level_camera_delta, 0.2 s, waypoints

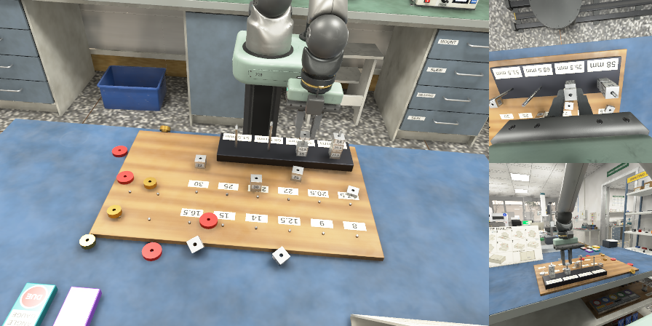R 160 481 678, -2 100 3, 100 2 -6, 23. Base. Camera 579, 3 65 76, 100 -5 0

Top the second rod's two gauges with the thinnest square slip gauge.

R500515499500500500477 B500500500
